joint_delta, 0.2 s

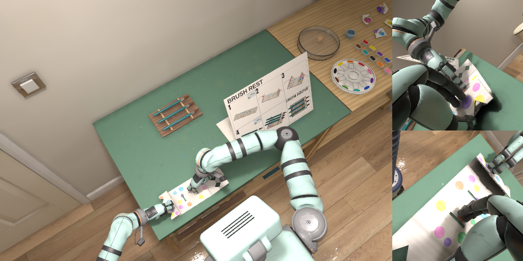R joints 96 48 -78 107 114 -78 8, 459 -39 30, 2 -33 -94, -5 94 -33, 81, tips 13 -11 103, 18 89 104, 4 89 105. L joints 39 70 -34 117 138 -51 -51, 432 134 31, 3 -49 -87, -5 87 -49, 23, tips 13 -21 104, 17 -57 105, 3 -56 105. Torso joints 147. Base. Camera 112 133 1285, 41 -19 -89, -48 -88 -4

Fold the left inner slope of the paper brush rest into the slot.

R501496495496501495501499t500500500i500500500m501507500 L551514468517459508566499t500499500i500500500m500500500
